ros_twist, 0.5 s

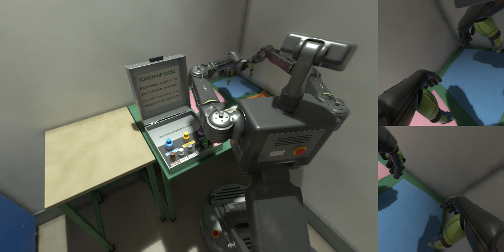R 722 -173 901, 9 -1 -100, 94 33 8, 81, tips 15 -1 124, 21 94 125, 4 94 125, -12 95 122, -27 92 108. L 649 -5 904, 7 0 -100, -100 -2 -7, 80, tips 15 1 124, 21 -95 125, 4 -95 125, -13 -95 122, -27 -92 108. Base. Camera -419 386 1497, 73 -9 -68, -13 -99 -1

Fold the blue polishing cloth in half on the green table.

right_twist: {linear: {x: 0.044, y: -0.029, z: -0.094}, angular: {x: -0.05, y: 0.11, z: -0.13}}
right_gripper: {position: 0.080}
right_thumb: {thumb_x: 0.000, thumb_y: 0.000, thumb_z: 0.000}
right_index: {index_x: 0.000, index_y: 0.000, index_z: 0.000}
right_middle: {middle_x: 0.000, middle_y: 0.000, middle_z: 0.000}
right_ring: {ring_x: 0.000, ring_y: 0.000, ring_z: 0.000}
right_little: {little_x: 0.000, little_y: 0.000, little_z: 0.000}
left_twist: {linear: {x: 0.046, y: -0.029, z: -0.096}, angular: {x: -0.01, y: 0.11, z: 0.00}}
left_gripper: {position: 0.081}
left_thumb: {thumb_x: 0.000, thumb_y: 0.000, thumb_z: 0.000}
left_index: {index_x: 0.000, index_y: 0.000, index_z: 0.000}
left_middle: {middle_x: 0.000, middle_y: 0.000, middle_z: 0.000}
left_ring: {ring_x: 0.000, ring_y: 0.000, ring_z: 0.000}
left_little: {little_x: 0.000, little_y: 0.000, little_z: 0.000}
cmd_vel: {linear: {x: 0.000, y: 0.000}, angular: {z: 0.000}}
